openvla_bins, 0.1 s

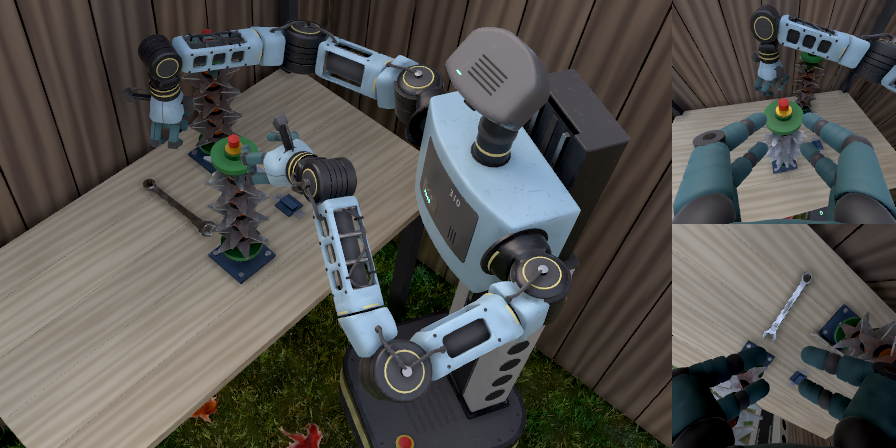R -344 -180 1614, -5 61 79, 11 -78 61, 28, tips 19 -22 109, 19 22 109, -19 22 109, -19 -22 109. L -129 -125 1341, -53 -27 80, 81 -43 39, 36, tips 19 26 131, 19 -26 131, -19 -26 131, -19 26 131. Base. Camera 1429, 5 -61 -79

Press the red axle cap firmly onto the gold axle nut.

done
